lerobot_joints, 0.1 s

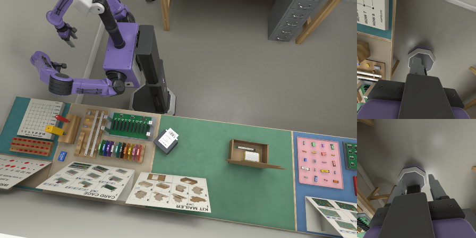R joints 157 12 25 106 -4 -70 51, 471 -149 152, 0 0 -100, -1 -100 0, 62. L joints 149 25 36 105 -18 -78 65, 474 151 153, 0 1 -100, -1 -100 -1, 0. Torso joints 640. Base. Camera -360 719 1243, 3 -29 -96, -100 -6 -2
{"right_j1.pos": 156.8, "right_j2.pos": 12.4, "right_j3.pos": 24.7, "right_j4.pos": 105.7, "right_j5.pos": -4.4, "right_j6.pos": -70.1, "right_j7.pos": 51.3, "right_grip.pos": 66, "left_j1.pos": 149.4, "left_j2.pos": 24.7, "left_j3.pos": 36.0, "left_j4.pos": 105.4, "left_j5.pos": -18.4, "left_j6.pos": -78.4, "left_j7.pos": 65.2, "left_grip.pos": 0, "t1.pos": 639.6, "forward.pos": 0.0, "left.pos": 0.0, "turn_left.pos": 0.0}

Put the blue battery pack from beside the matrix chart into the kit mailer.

{"right_j1.pos": 156.7, "right_j2.pos": 12.4, "right_j3.pos": 24.7, "right_j4.pos": 105.5, "right_j5.pos": -4.4, "right_j6.pos": -70.2, "right_j7.pos": 51.3, "right_grip.pos": 66, "left_j1.pos": 149.2, "left_j2.pos": 24.7, "left_j3.pos": 36.0, "left_j4.pos": 105.3, "left_j5.pos": -18.4, "left_j6.pos": -78.4, "left_j7.pos": 65.1, "left_grip.pos": 0, "t1.pos": 639.6, "forward.pos": -0.4, "left.pos": 0.0, "turn_left.pos": 0.1}
